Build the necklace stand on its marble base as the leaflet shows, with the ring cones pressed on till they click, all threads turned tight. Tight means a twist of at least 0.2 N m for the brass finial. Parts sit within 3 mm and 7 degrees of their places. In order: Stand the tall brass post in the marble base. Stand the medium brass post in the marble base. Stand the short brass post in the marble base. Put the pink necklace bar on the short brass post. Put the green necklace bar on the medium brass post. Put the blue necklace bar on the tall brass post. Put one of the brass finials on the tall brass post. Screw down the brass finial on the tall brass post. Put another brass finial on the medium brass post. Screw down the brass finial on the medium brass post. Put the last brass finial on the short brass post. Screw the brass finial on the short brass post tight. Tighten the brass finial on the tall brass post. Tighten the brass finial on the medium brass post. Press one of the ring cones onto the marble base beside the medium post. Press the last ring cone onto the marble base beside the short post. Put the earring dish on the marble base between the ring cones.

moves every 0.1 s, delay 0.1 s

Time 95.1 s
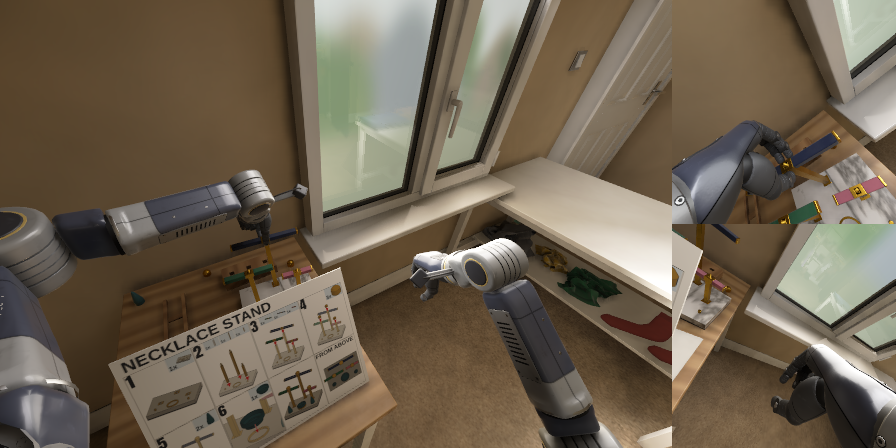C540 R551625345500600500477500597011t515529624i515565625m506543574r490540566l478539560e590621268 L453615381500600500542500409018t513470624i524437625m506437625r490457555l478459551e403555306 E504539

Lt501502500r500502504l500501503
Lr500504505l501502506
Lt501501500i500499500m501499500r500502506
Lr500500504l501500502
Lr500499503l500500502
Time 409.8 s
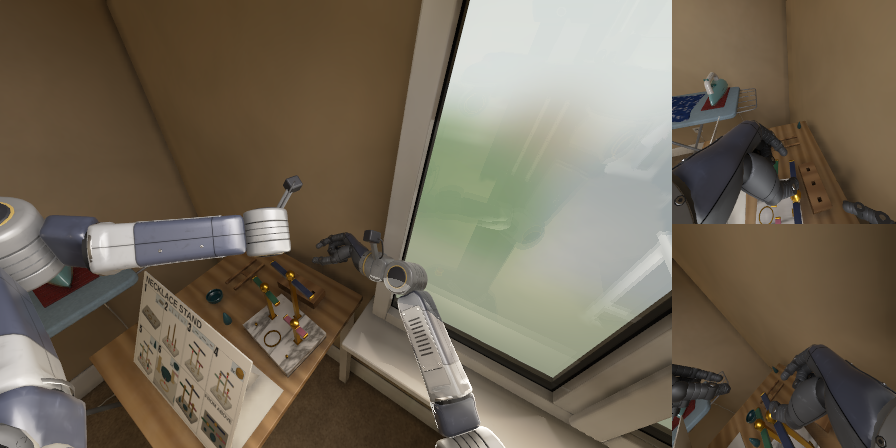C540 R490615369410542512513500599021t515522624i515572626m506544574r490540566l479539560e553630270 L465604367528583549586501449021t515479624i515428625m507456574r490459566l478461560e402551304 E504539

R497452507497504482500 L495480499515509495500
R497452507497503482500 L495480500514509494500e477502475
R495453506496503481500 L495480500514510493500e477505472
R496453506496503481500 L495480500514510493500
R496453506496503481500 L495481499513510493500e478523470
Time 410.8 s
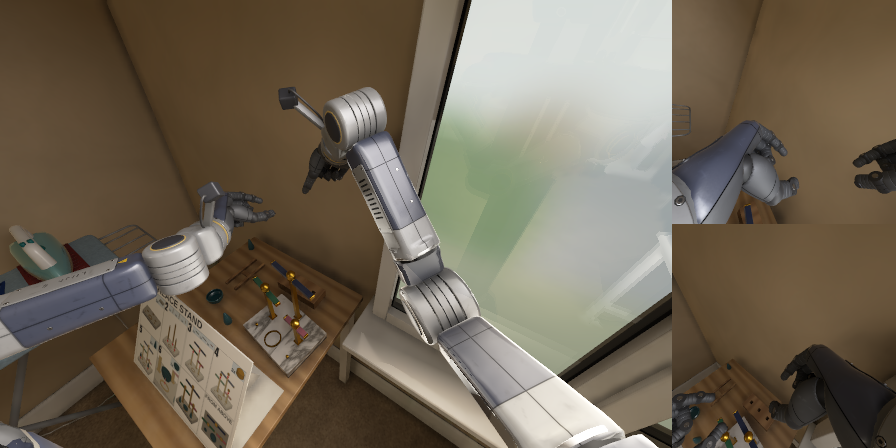C540 R487570377455589510526502597021t515522624i515572626m506544574r490540566l479539560e540584309 L461581369565541564565515425021t515479624i515428625m507456574r490459566l478461560e380566274 E504539

L500493499504504497500
hold
hold
L501499499
hold
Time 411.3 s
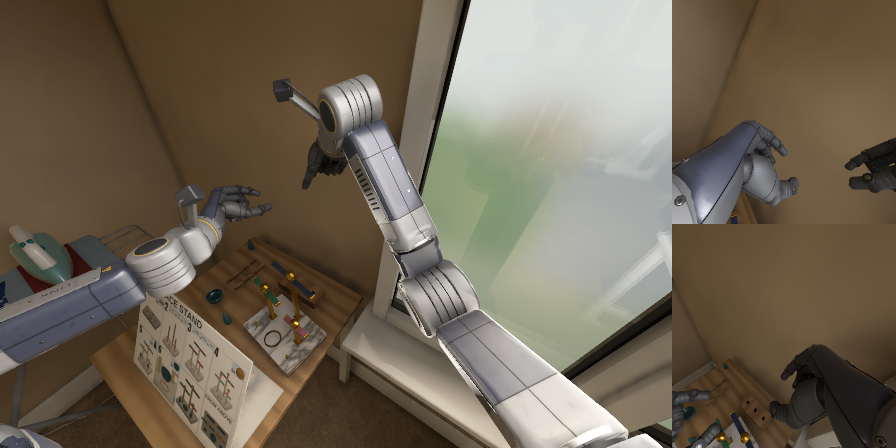C540 R487569377457589511526501597021t515522624i515572626m506544574r490540566l479539560e539582309 L460578369571533563561517422021t515479624i515428625m507456574r490459566l478461560e379571269 E504539

Le503518500
Le507536499
Le510542498
Le513542499
Le516542499
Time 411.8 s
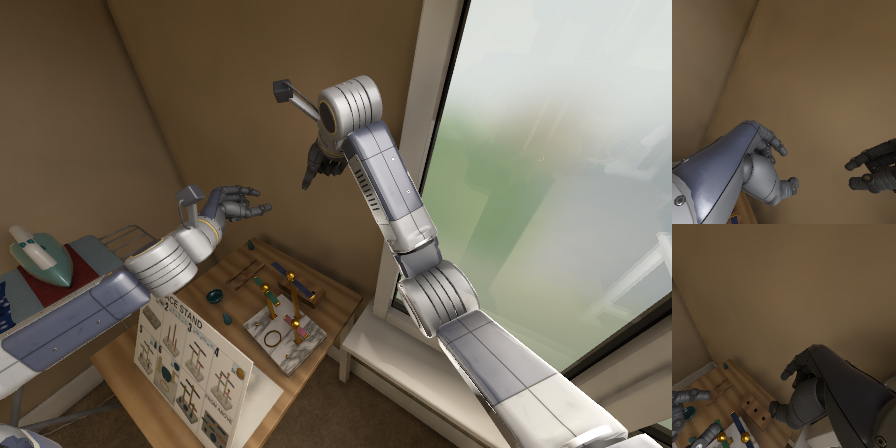C540 R487569377457589511526501597021t515522624i515572626m506544574r490540566l479539560e539582309 L460578369571533563561517423021t515479624i515428625m507456574r490459566l478461560e381583269 E504539

Le520542500
Le523540500
L501499499e526539501
Le529537502
Le531535502
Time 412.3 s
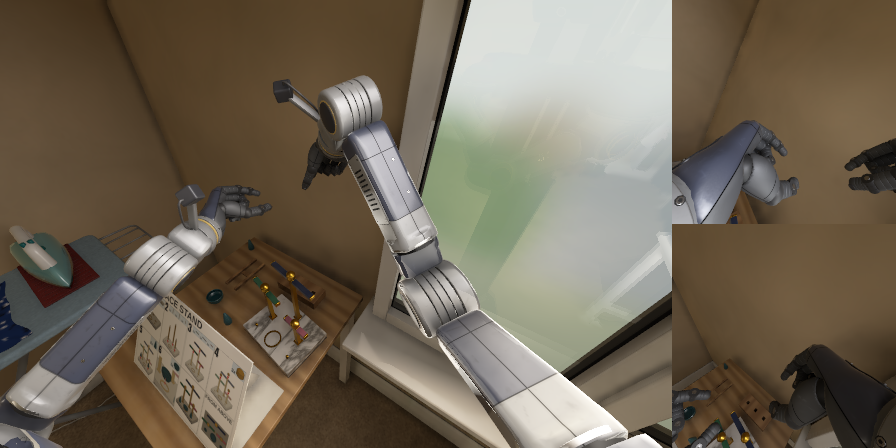C540 R487569377457589511526501597021t515522624i515572626m506544574r490540566l479539560e539582309 L460578369571533563561517422021t515479624i515428625m507456574r490459566l478461560e392605268 E504539

Le533532502
L502499499501500500500e534528503
Le534525503
L501499498e534522504
Le534518504
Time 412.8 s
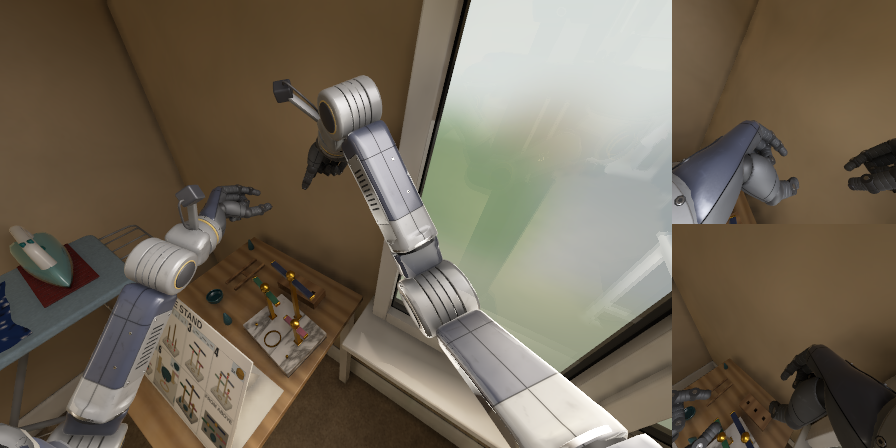C540 R487569377457589511526501597021t515522624i515572626m506544574r490540566l479539560e539582309 L460578370571532563561517423021t515479624i515428625m507456574r490459566l478461560e410622269 E504539

Le526512503
L501500499
hold
hold
hold
Re505497502
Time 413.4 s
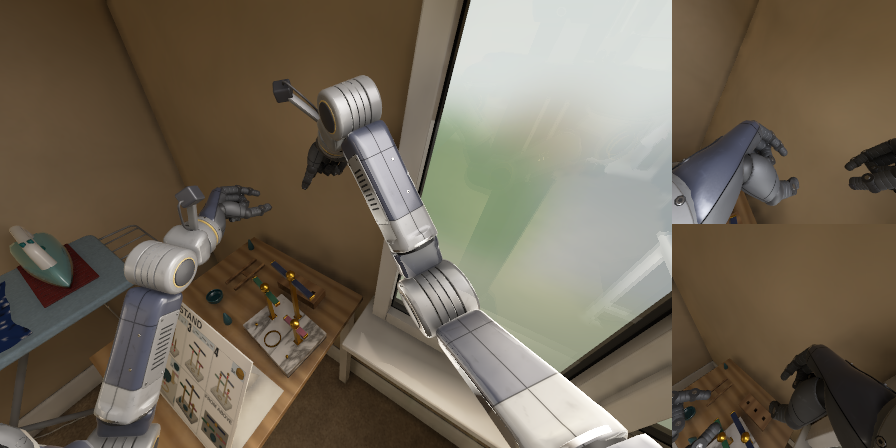C540 R487569377457589511526501597021t515522624i515572626m506544574r490540566l479539560e539582309 L460578369571532563561517423021t515479624i515428625m507456574r490459566l478461560e420627270 E504539

Re517491506
Re526486508
R502499499e529483507
Re527480506
Re526477505
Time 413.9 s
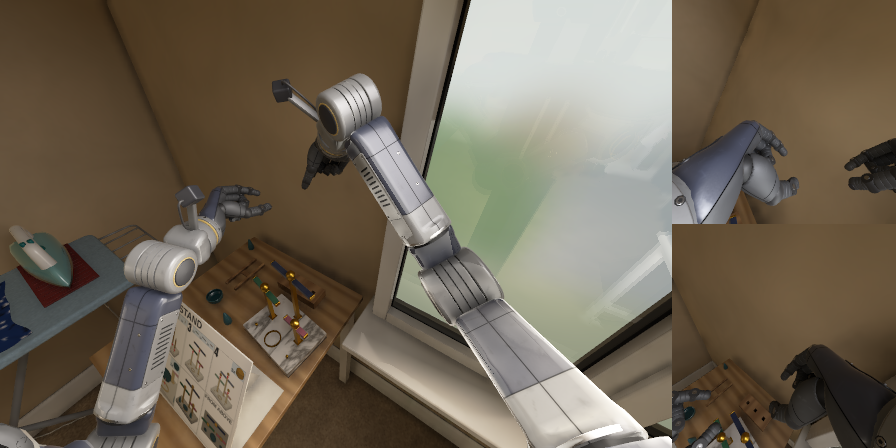C540 R487569377457590511526501597021t515522624i515572626m506544574r490540566l479539560e549577312 L460578369571532563561517423021t515479624i515428625m507456574r490459566l478461560e420627270 E504539

Re525477503
Re522475502
Re522474500
Re519471498
Re517470497
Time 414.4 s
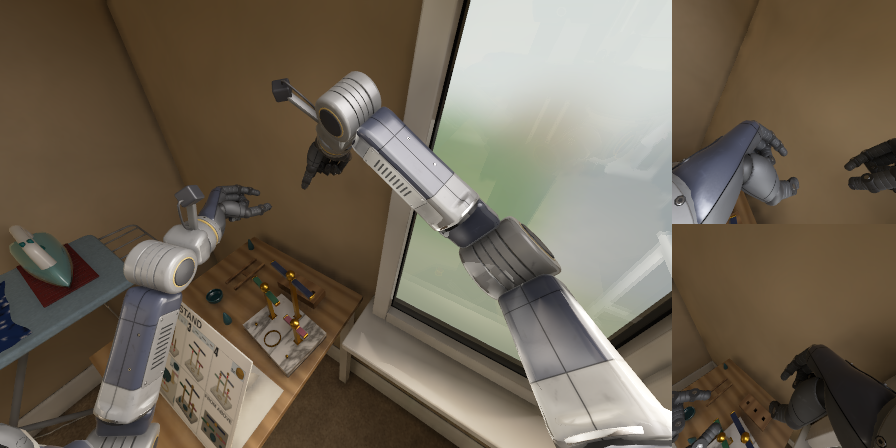C540 R487568377457590511526501597021t515522624i515572626m506544574r490540566l479539560e562564313 L460578369571532563561517423021t515479624i515428625m507456574r490459566l478461560e420627270 E504539

Re516468495
Re512467494
Re510466492
Re506473493
hold
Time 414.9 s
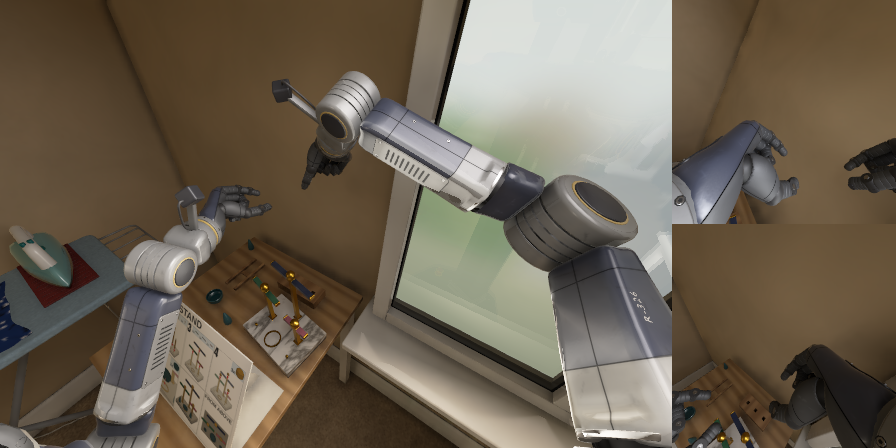C540 R487569377457589511526501597021t515522624i515572626m506544574r490540566l479539560e569546310 L460578369571532563561517423021t515479624i515428625m507456574r490459566l478461560e420627270 E504539

R501499499
hold
hold
hold
B500499502
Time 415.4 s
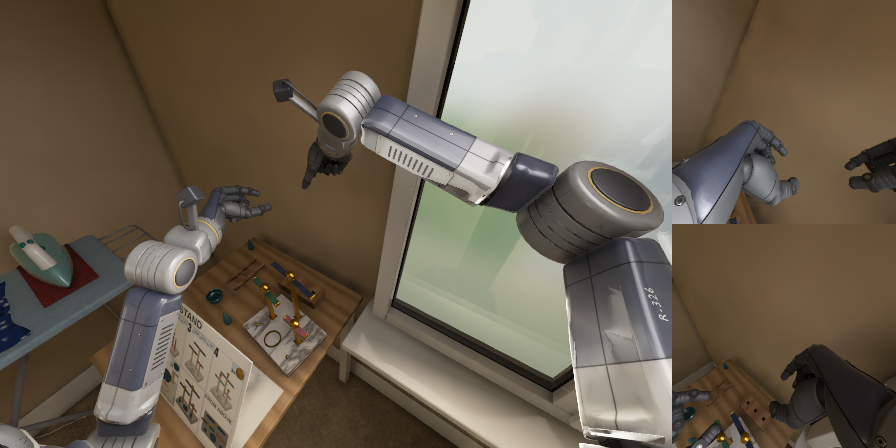C540 R487569378457589510526501597021t515522624i515572626m506544574r490540566l479539560e570543309 L460578369571532563561517423021t515479624i515428625m507456574r490459566l478461560e420627270 E504539

B500497510
B499494520
B499490531
B499487541
B499484550
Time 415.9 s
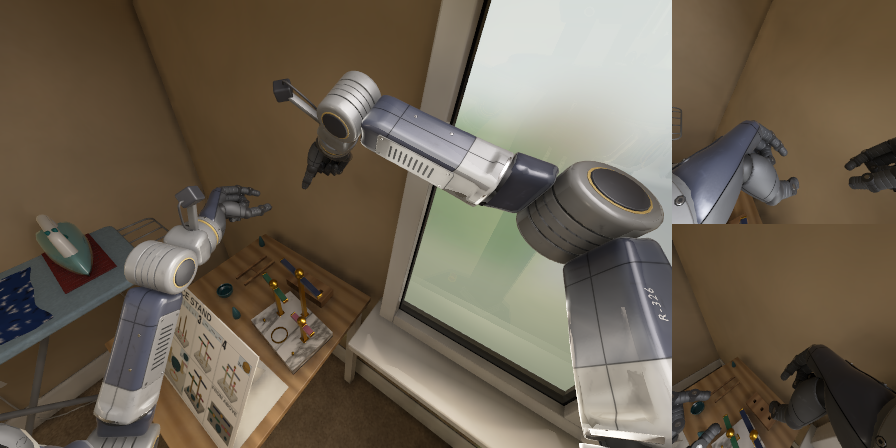C540 R487569377457589510526501597021t515522624i515572626m506544574r490540566l479539560e570543309 L460578369571532563561517423021t515479624i515428625m507456574r490459566l478461560e420627269 E504539

B499481558
B499479564
B498478570
B498476574
B499475578
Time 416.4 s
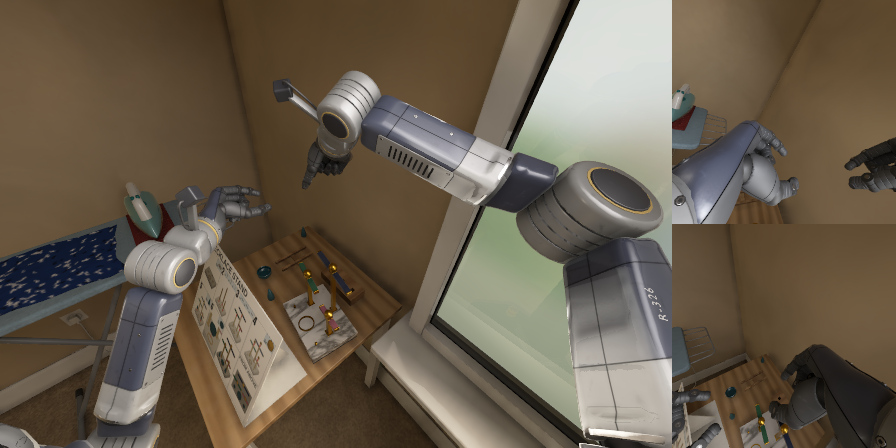C540 R487569378457589510526501597021t515522624i515572626m506544574r490540566l479539560e570543309 L460578369571532563561517423021t515479624i515428625m507456574r490459566l478461560e420627269 E504539

B499475579
B499475579
B499475577
B499476574
B498478570
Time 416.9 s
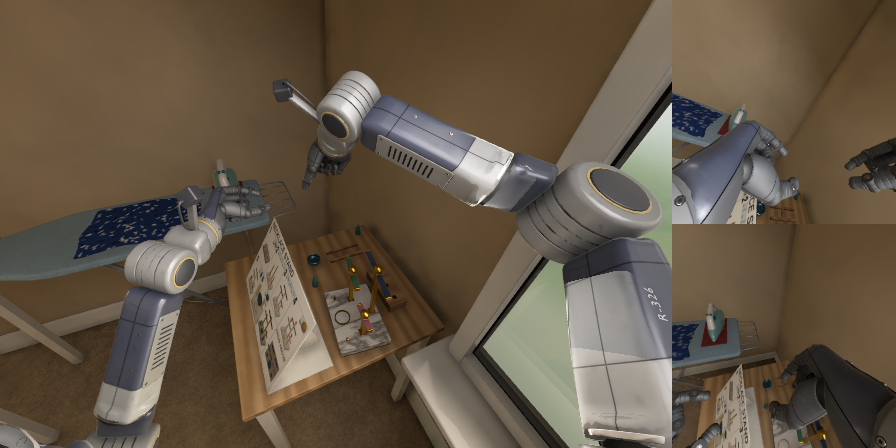C540 R487569378457589510526501597021t515522624i515572626m506544574r490540566l479539560e571543308 L460578370571532563561517423021t515479624i515428625m507456574r490459566l478461560e420627272 E504539

R501499498 B498480564
B499482557
B499484549
B499487540
B499491529
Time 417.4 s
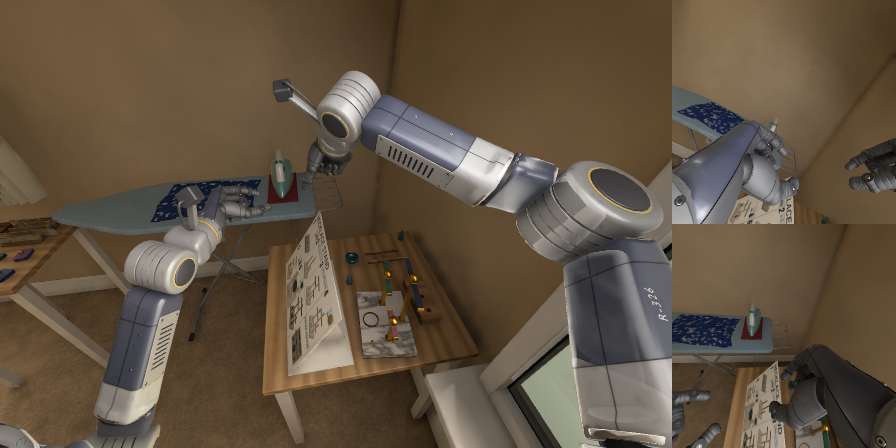C540 R487569378457589510526501597021t515522624i515572626m506544574r490540566l479539560e571543309 L460578370571532563561517423021t515479624i515428625m507456574r490459566l478461560e420627271 E504539

B500494519
B500497509
hold
hold
hold
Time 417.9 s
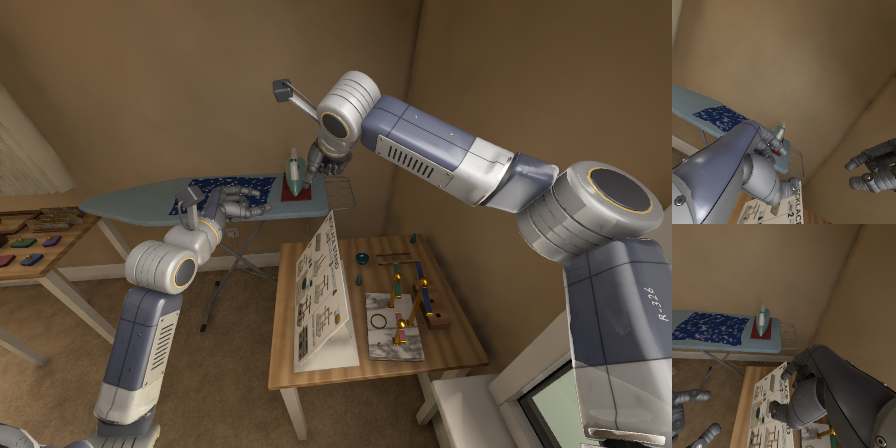C540 R487569377457589510526501597021t515522624i515572626m506544574r490540566l479539560e570543309 L460578370571532563561517423021t515479624i515428625m507456574r490459566l478461560e420627270 E504539

hold
R501501498 L501501498
R501506499e499508500 L501506499e500507501
R501513499e499515500 L501512499e499513502
R501518499e499520500 L501518499e499518502
R501522499e500522501 L501522499e501521499
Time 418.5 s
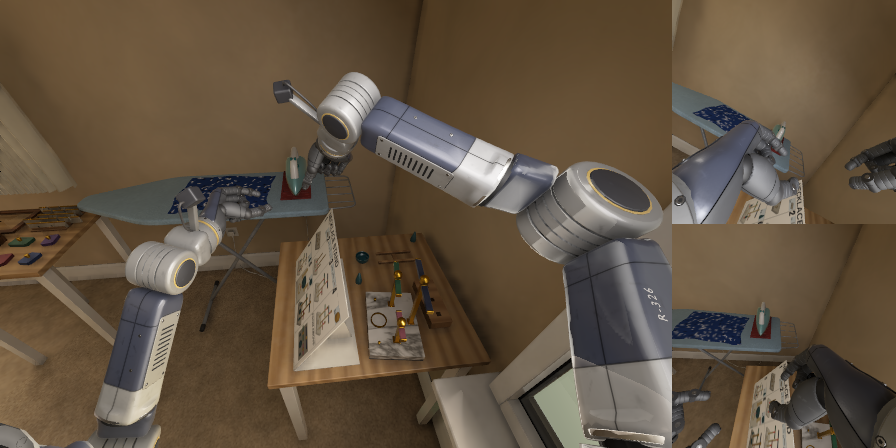C540 R487569378457589511526501597021t515522624i515572626m506544574r490540566l479539560e570543310 L460578370571532563561517423021t515479624i515428625m507456574r490459566l478461560e420627270 E504539

R501525498e500524501 L500525499e503523497
R501524498e500524501 L500524498e502522497
R501521498e499522501 L501521498e501521500
R501519499e499521500 L501519499e500520501
R501518499e499520500 L501518499e499519502
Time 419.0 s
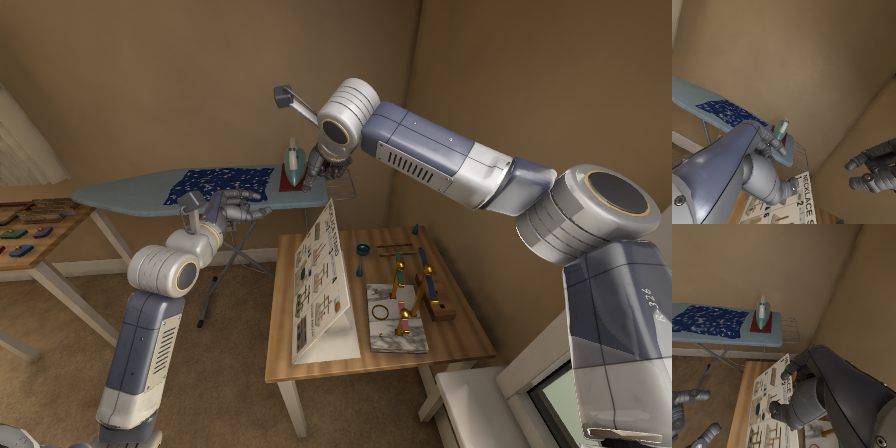C540 R487571377457589510526501597021t515522624i515572626m506544574r490540566l479539560e571544310 L460580369571532563561517423021t515479624i515428625m507456574r490459566l478461560e421628268 E504539

R501519499e499521500 L500519499e499519501
R501518499e499520500 L500518498e499519502
R501519499e499521500 L501519498e499520502
R500521498e499522501 L501521499e500521501
R500521498e499522501 L501521499e500521501
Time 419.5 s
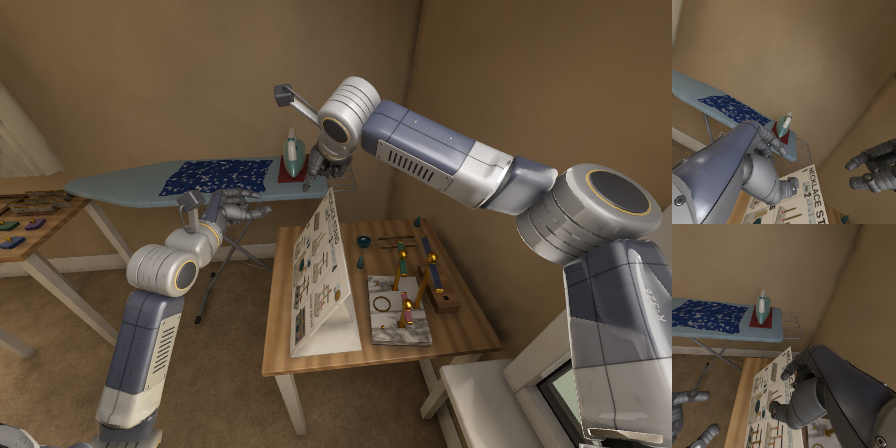C540 R487570378457589511526501597021t515522624i515572626m506544574r490540566l479539560e571544310 L460580369571532563561517423021t515479624i515428625m507456574r490459566l478461560e421628268 E504539

R501519499e499521500 L501519499e499520502
R501519499e499522500 L501519499e499520501
R501519498e499521500 L500519499e499520501
R501519498e499521500 L500519499e499520501
R501518499e499520500 L501518499e499519502
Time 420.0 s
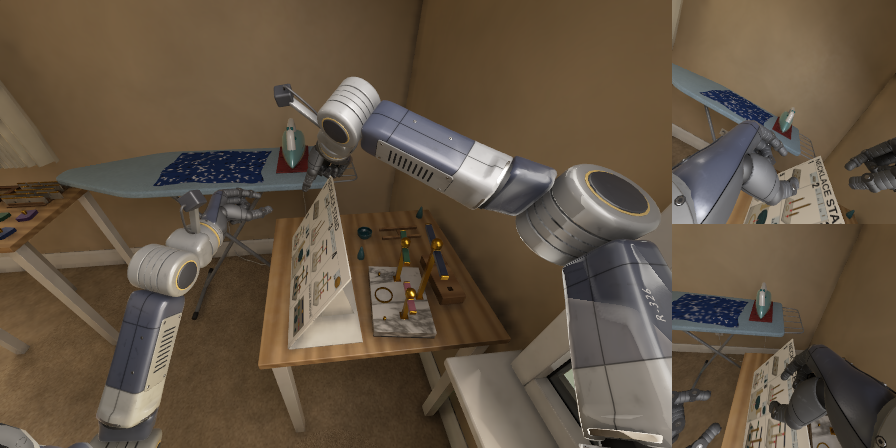C540 R487570377457589510526501597021t515522624i515572626m506544574r490540566l479539560e570544310 L460580370571532563561517423021t515479624i515428625m507456574r490459566l478461560e421628268 E504539

R501515499e498519500 L501515498e497517504
R500509499e498514500 L501509498e496512505
R500503498 L500503499e498505504
hold
hold
